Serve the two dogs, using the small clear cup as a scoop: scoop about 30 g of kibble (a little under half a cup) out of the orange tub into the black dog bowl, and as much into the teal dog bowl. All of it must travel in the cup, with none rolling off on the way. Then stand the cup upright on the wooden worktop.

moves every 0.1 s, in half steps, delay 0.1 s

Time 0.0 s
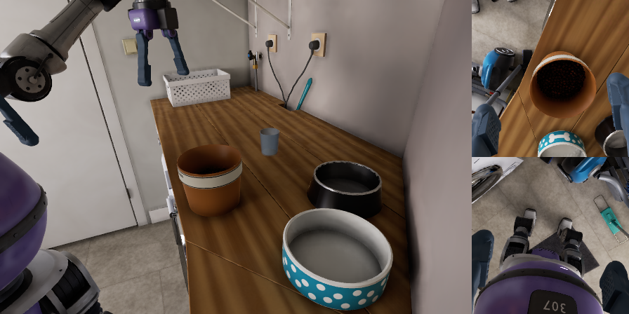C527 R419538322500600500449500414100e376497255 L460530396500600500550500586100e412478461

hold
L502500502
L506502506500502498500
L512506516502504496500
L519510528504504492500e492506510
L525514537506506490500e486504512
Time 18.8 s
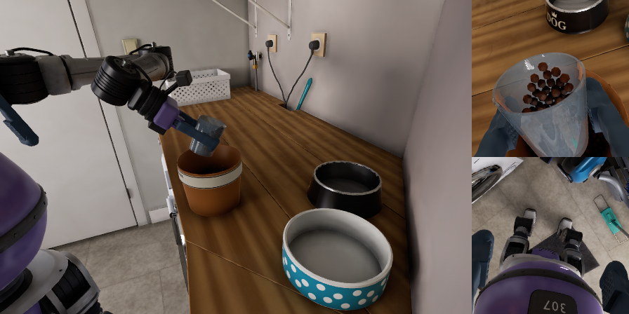C527 R419538322500600500449500414100e376497255 L482561388574564520527500404056e439528457

hold
hold
L500500500
hold
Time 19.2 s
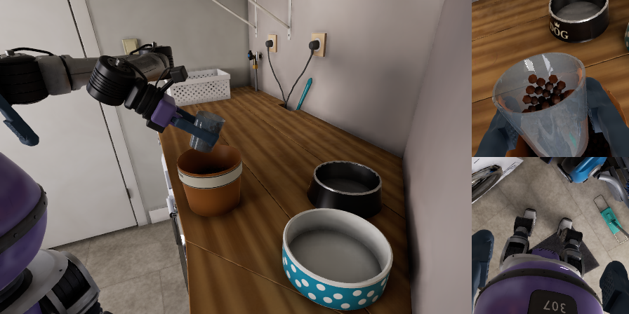C527 R419538322500600500449500414100e376497255 L482560388576562521527500404056e439528456

hold
hold
hold
hold
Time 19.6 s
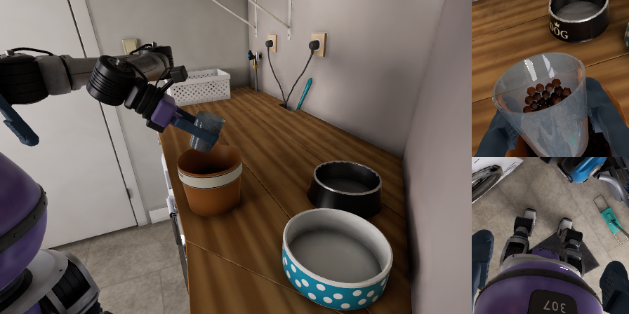C527 R419538322500600500449500414100e376497255 L482560388576562521527500404056e439528456

hold
hold
L540496489488502496500
L579492478478502495500
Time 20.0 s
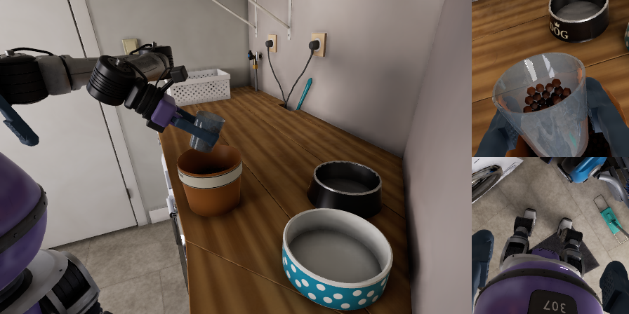C527 R419538322500600500449500414100e376497255 L482560388576562521527500404056e439528456

L593494474474502495500
L593500474474502493500
L593506476474502493500
L593510478474502493500e508502490
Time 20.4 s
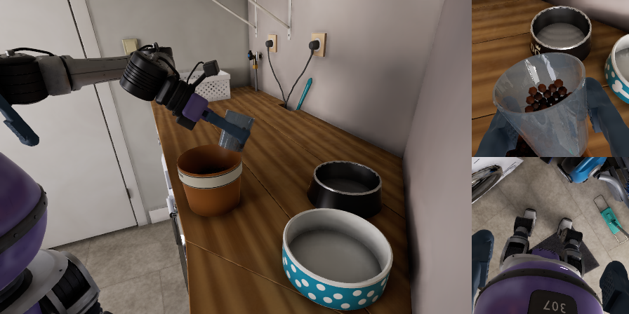C527 R419538322500600500449500414100e376497255 L499559383578561511526484405056e440529455

L591516478474502495500
L591520478474502495500
L592522480476502495500
L592524482476502495500
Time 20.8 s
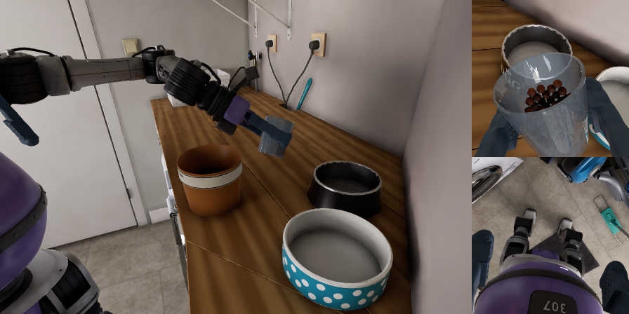C527 R419538322500600500449500414100e376497255 L522562378581559497524463411056e442531452

L592526482476502495500
L590524482476502495500
L590522482476502495500
L592522482476502495500
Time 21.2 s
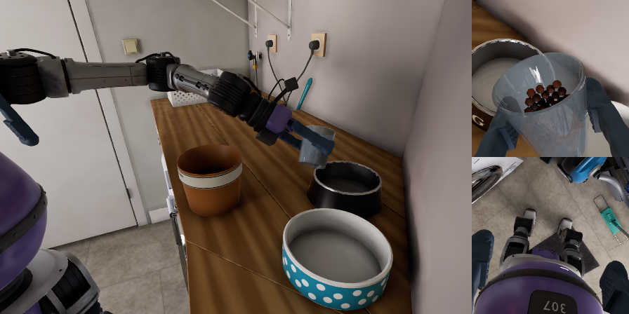C527 R419538322500600500449500414100e376497255 L539567375583555488522448417056e446535444

L592520482476502495500e525512441
L586516484476500495500
L552506489484500496500
L516502496
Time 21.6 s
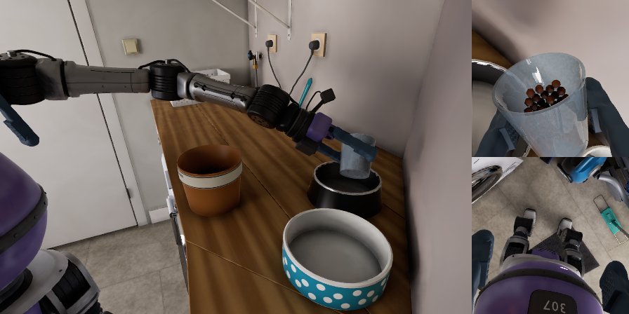C527 R419538322500600500449500414100e376497255 L562572370584548477519432429056e452538432

L502498500500500498500
L500500500
hold
hold
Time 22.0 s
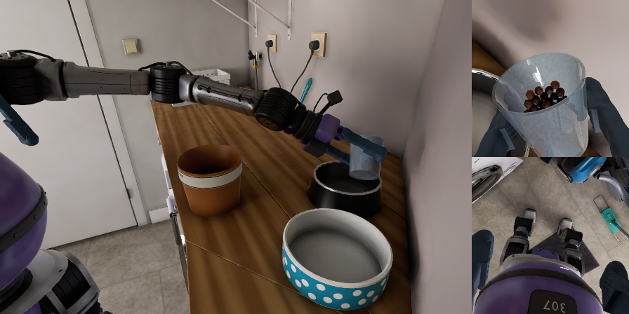C527 R419538322500600500449500414100e376497255 L564572370585547475518430431056e452539430

hold
hold
hold
hold
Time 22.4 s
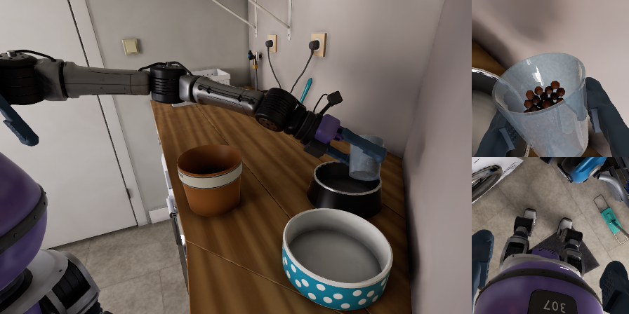C527 R419538322500600500449500414100e376497255 L564573370585547475518430431056e452539430

hold
hold
L500504498478488507500
L498508496458478513500
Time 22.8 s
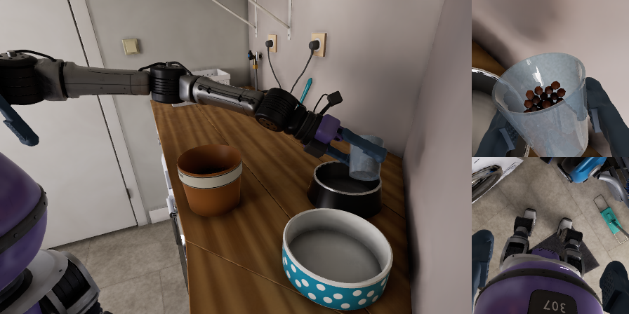C527 R419538322500600500449500414100e376497255 L564573370585547475518430431056e452539430

L498510496452474515500
L500508496450472515500
L500508496450472513500
L498508496452474513500
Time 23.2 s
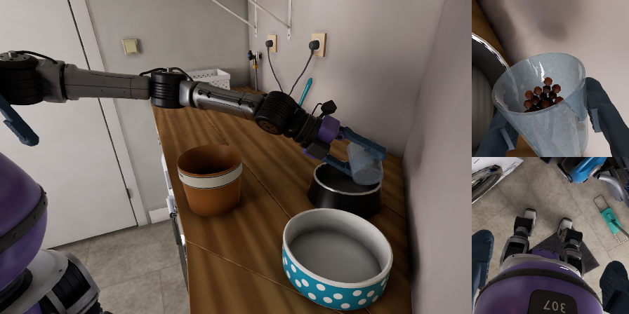C527 R419538322500600500449500414100e376497255 L564574369585547475535416459056e452543429

L498508498454476513500
L500506498456476513500
L500502500460478513500
L500500502464480511500
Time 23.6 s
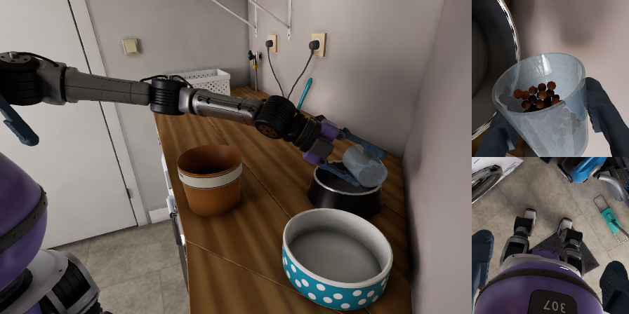C527 R419538322500600500449500414100e376497255 L564576368585547475549413504056e451547428

L502498504466482509500
L502500504466482511500
L502498504466482511500
L500498502468482511500
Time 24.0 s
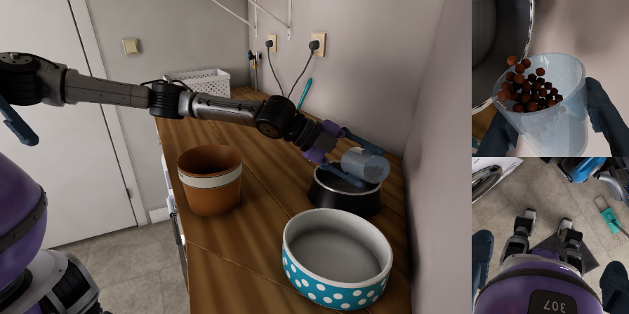C527 R419538322500600500449500414100e376497255 L564576369585547475553422534056e450550427

L500500504468482509500
L500498504468482509500
L502498504468482509500
L502498504466482511500e498504498
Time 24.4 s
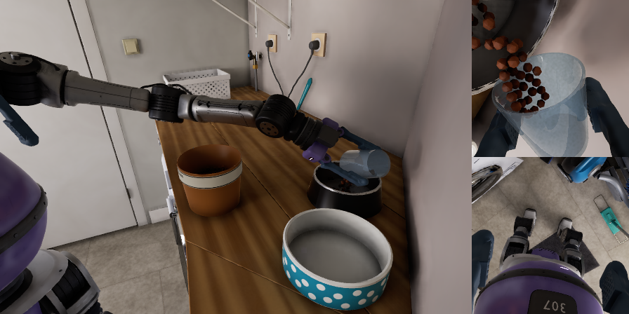C527 R419538322500600500449500414100e376497255 L564576370585547475552436556056e450553427

L500500504466482511500
L500500504470482509500
L500500500482490504500
hold
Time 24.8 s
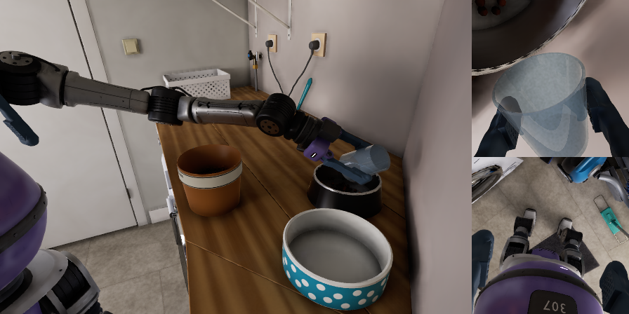C527 R419538322500600500449500414100e376497255 L564576371585547475546459579056e449554426

hold
L500500500500500500500
hold
hold
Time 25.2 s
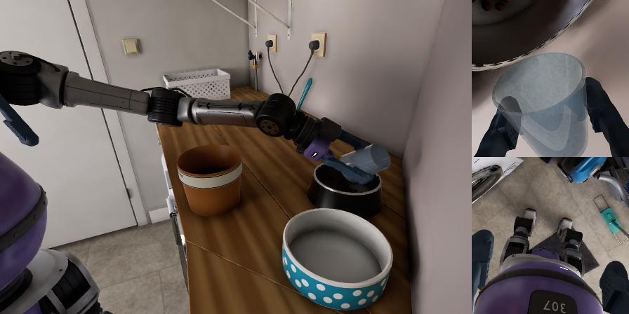C527 R419538322500600500449500414100e376497255 L564576370585547475545462581056e449555426

hold
L470494505518514504500
L438488508534530505500
L426484510540538505500
